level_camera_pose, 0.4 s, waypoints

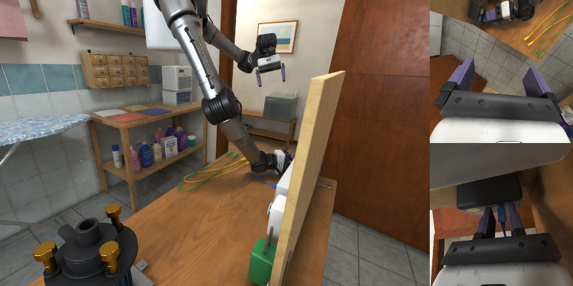R 370 387 763, 100 1 5, -1 100 1, 28. L 258 69 938, 17 92 -35, -92 27 27, 94. Base. Camera 462, 1 37 93, 100 -3 0
R592597441600501505499600501028 L565517484517592465408527527094 B500500500

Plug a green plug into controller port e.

R576593445599500514501599490028
